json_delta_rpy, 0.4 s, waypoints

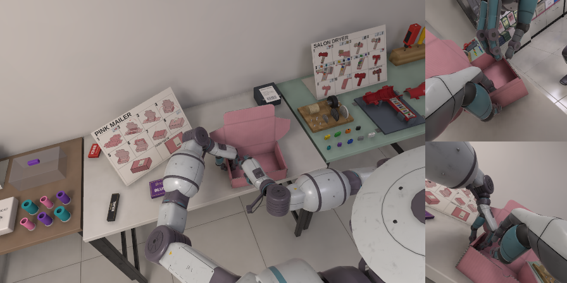R 632 70 984, 60 4 -80, 80 3 60, 14, tips 21 41 153, 30 75 155, 6 75 154. L 732 114 897, -1 0 -100, 13 99 0, 3, tips 22 -47 151, 30 -70 153, 6 -72 153. Base. Camera -27 309 2029, 63 -12 -77, -31 -94 -11

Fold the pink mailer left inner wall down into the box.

{"right": {"position": {"x": 31.4, "y": 51.5, "z": -6.9}, "rotation": {"roll": 0.1, "pitch": -7.8, "yaw": 2.5}, "thumb": {"thumb_x": 0.0, "thumb_y": -0.3, "thumb_z": -0.3}, "index": {"index_x": 0.6, "index_y": 0.8, "index_z": 0.4}, "middle": {"middle_x": 0.0, "middle_y": -0.1, "middle_z": -0.1}}, "left": {"position": {"x": 0.4, "y": 0.9, "z": -10.0}, "rotation": {"roll": 0.2, "pitch": 0.1, "yaw": -0.1}, "grip": 0.00, "thumb": {"thumb_x": 3.2, "thumb_y": -26.0, "thumb_z": -11.0}, "index": {"index_x": -1.2, "index_y": 17.9, "index_z": -7.8}, "middle": {"middle_x": 0.3, "middle_y": 7.9, "middle_z": -3.7}}, "base": {"forward": 0.1, "left": 0.0, "turn_left": 0.0}}
